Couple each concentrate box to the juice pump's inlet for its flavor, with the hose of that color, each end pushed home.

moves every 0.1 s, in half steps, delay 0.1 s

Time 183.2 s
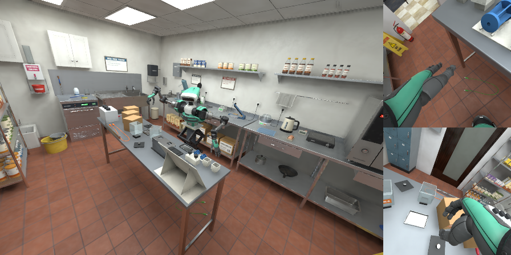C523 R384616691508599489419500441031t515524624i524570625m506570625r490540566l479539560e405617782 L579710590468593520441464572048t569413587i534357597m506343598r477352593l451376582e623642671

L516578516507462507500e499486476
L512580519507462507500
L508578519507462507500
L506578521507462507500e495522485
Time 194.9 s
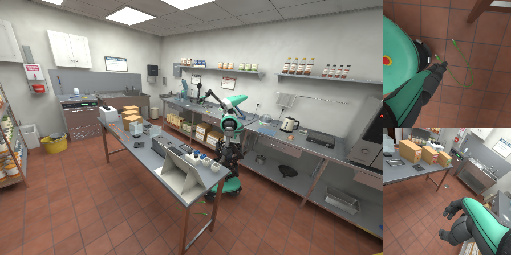C523 R548616752494599487409500541031t515524624i524570625m506570625r490540566l479539560e637616779 L559825577414551501449414495030t555396574i527357597m504346602r482355597l460377585e619701579

Lt510512509i506498497m501497496r496498497l494499498
Li505498497r496497497l492499497
Lt505507505m501499499r497498497l493499498
Lt502506505
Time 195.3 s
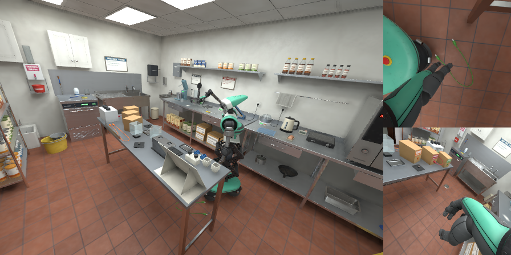C523 R548615752494599487409500541031t515524624i524570625m506570625r490540566l479539560e637616779 L559825577414551501449414495042t565407583i533354593m505345601r479353595l455376583e619701579

Lt503504502
Lt502502501
R500504500 L500504500e500504500
R498512500e492520501 L502512498e502512502
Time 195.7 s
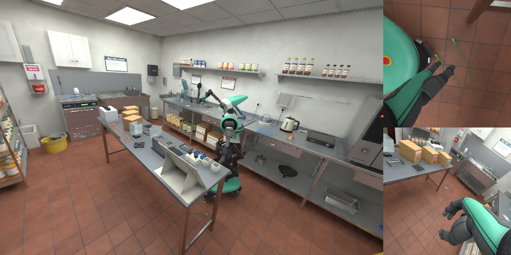C523 R548615752494599487409500541031t515524624i524570625m506570625r490540566l479539560e637616779 L559825577414551501449414495049t568412586i534354593m506343598r477352593l451376582e619701579

R498524500e486536503 L504524498e506524503
R496536502500500498500e481548504 L504534500e508536501
R498546502e481558504 L502544500500500498500e506544501
R498552500e483564506 L502552500e498550504
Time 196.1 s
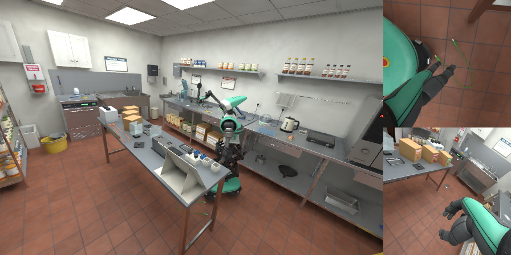C523 R548620752494599487409500541031t515524624i524570625m506570625r490540566l479539560e635623779 L560829576414551501449414495048t569412586i534354593m506343598r477352593l451376582e619705580

R498560500e487568507 L502558498e483552508
R498554500e487562507 L502552498e489550505
R500546502e485556505 L500546498e500546500
R500542500e483554504 L500544500e508546499
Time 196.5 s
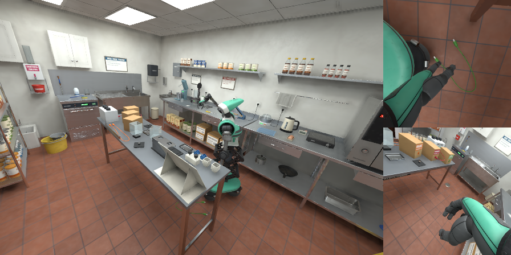C523 R547632752495599487409500541031t515524624i524570625m506570625r490540566l479539560e632636781 L561841576414552500448415496048t569412586i534354593m506343598r477352593l451376582e617715581

R500544500498500498500e483556504 L502544500e510548501
R500542500e481554504 L502542500e514546499
R500542500e481556504 L502542500e512546501
R500542500e481556506 L500542500e512546501
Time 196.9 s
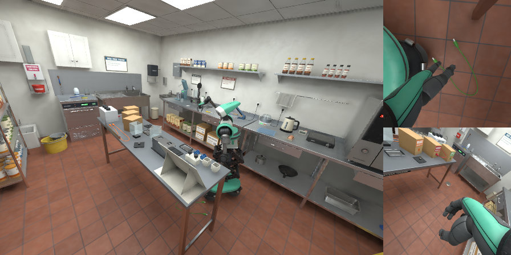C523 R547641752496599487409501541031t515524624i524570625m506570625r490540566l479539560e629648782 L561850576415552501448415496048t569412586i534354593m506343598r477352593l451376582e619725581

R500544500e481556506 L500544500e510548501
R500544500e479558506 L500544498e510550501
R500542500e477558506 L500542498e514548503
R500542500e475558505 L500540500e514548503
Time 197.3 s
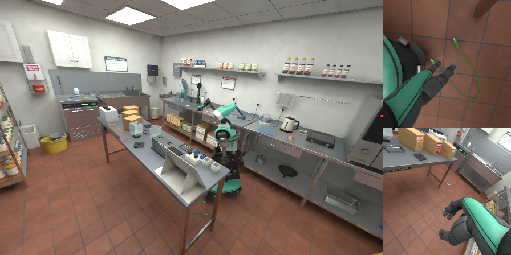C523 R547651752495599487409501541031t515524624i524570625m506570625r490540566l479539560e626659783 L561859576415552501448415496048t569412586i534354593m506343598r477352593l451376582e621735581

R500542500e475558505 L500542502500500500500e512548505
R500544498e475560505 L500544500e508548505
R500542498e473558505 L500542500e510548505
R502542498e473558505 L498542500e508548505
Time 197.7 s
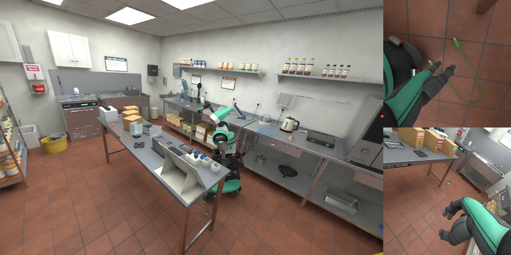C523 R547660752495599487409501541031t515524624i524570625m506570625r490540566l479539560e621672784 L561868576415552501448415495048t569412586i534354593m506343598r477352593l451376582e623745582

R502540500e473558505 L498542500e508548505
R502538500e475556505 L496540502e507548507
R502534500502500500500e479548506 L496538502e511546509
R504528498e479542504 L494530501500500502500e517544512
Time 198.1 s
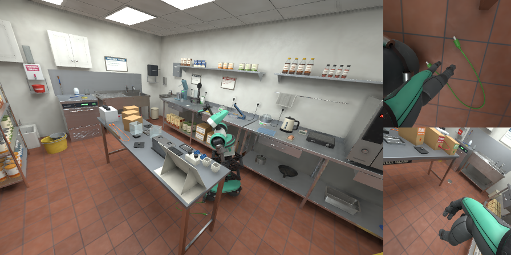C523 R547668752495599487409501541031t515524624i524570625m506570625r490540566l479539560e616684785 L561877576415552501448415495048t569412586i534354593m506343598r477352593l451376582e625755583

R506518499500500502500e484532502 L494520501e517534512
R504506498 L494508501500500502500e511518509
R506498499 L494500501e502506504
Le496500502
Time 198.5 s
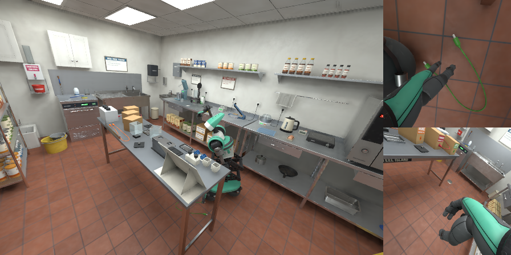C523 R548672752494599487409500541031t515524624i524570625m506570625r490540566l479539560e612690786 L559881576414552501448414496048t569412586i534354593m506343598r477352593l451376582e628762585

hold
hold
hold
R498502500 L495516510504500498500
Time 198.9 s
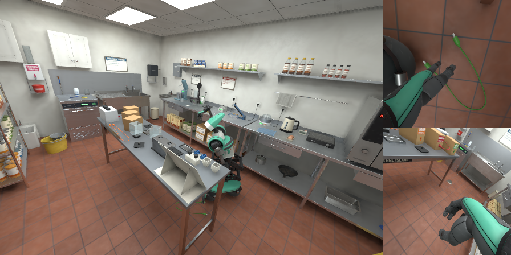C523 R549672752494599487409500541031t515524624i524570625m506570625r490540566l479539560e613690786 L559881577414551500449414495048t569412586i534354593m506343598r477352593l451376582e627761586

L490532519510502499500
L488540523512502497500
L490540523513502495500
L487536531513502495500
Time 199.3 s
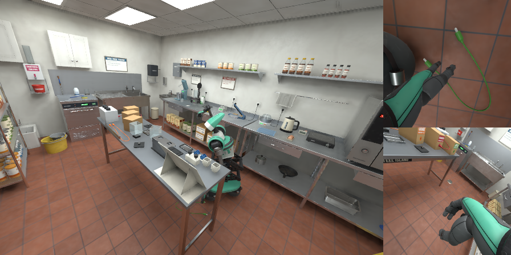C523 R548672752494599487409500541031t515524624i524570625m506570625r490540566l479539560e613690786 L557886580414551504448415491048t569412586i534354593m506343598r477352593l451376582e620763581

L488528523509502495500
L493520513507500495500
L495518514509500495500
L490516515508502497500
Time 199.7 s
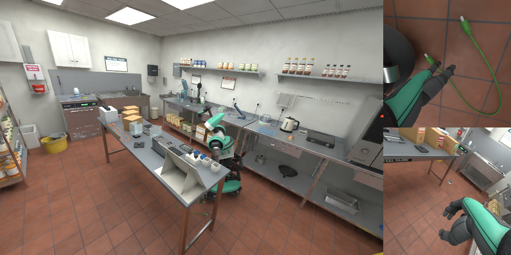C523 R548672752494599487409500541031t515524624i524570625m506570625r490540566l479539560e613690786 L555892585416553508446417486048t569412586i534354593m506343598r477352593l451376582e603765574

L488514521508502497500
L496508520506502497500
L499504508
hold
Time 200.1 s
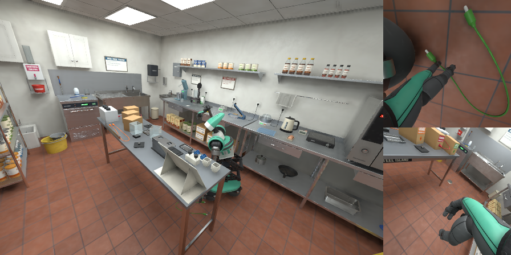C523 R548672752494599487409500541031t515524624i524570625m506570625r490540566l479539560e613690786 L552895588416554511445418482048t569412586i534354593m506343598r477352593l451376582e591765575

hold
hold
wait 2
L502500502
hold
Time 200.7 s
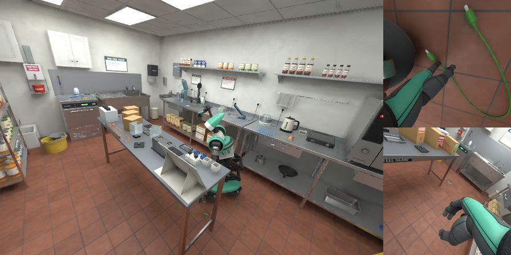C523 R548672752494599487409500541031t515524624i524570625m506570625r490540566l479539560e613690786 L552895588417554512445419482048t569412586i534354593m506343598r477352593l451376582e591765575

hold
hold
L502502500
L502506500
L500510500
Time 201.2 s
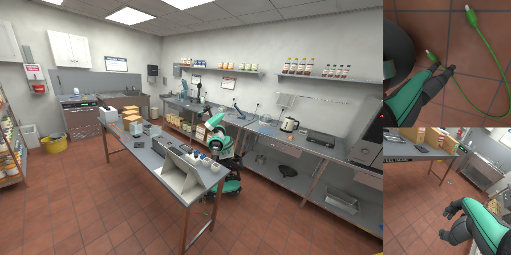C523 R548672752494599487409500541031t515524624i524570625m506570625r490540566l479539560e613690786 L553895588417554512444419482048t569412586i534354593m506343598r477352593l451376582e591766575

L500510500
L500510500
L502510500
L500510498
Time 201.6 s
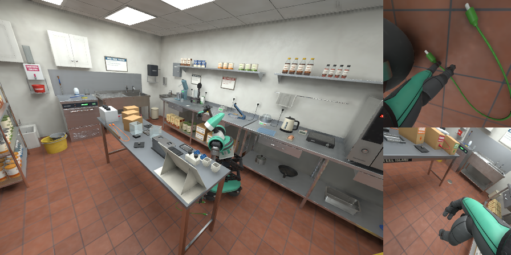C523 R548672752494599487409500541031t515524624i524570625m506570625r490540566l479539560e613690786 L553898588417554512445419482048t569412586i534354593m506343598r477352593l451376582e588767579

L502512500
L500512500e495512532
L502510500e498512538
L498508500e498510536
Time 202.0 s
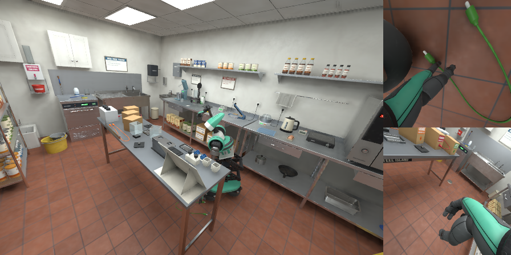C523 R548672752494599487409500541031t515524624i524570625m506570625r490540566l479539560e612690786 L553900588417554512445419482048t569412586i534354593m506343598r477352593l451376582e587769586

L500498502
L500498502
hold
hold
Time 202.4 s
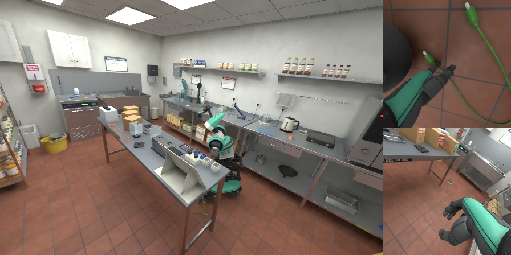C523 R548672752494599487409500541031t515524624i524570625m506570625r490540566l479539560e612690786 L553900588417555512444419482049t569412586i534354593m506343598r477352593l451376582e586770586

hold
R500500500
Lm499500499
L502498500500498500500
L502496500500496500500
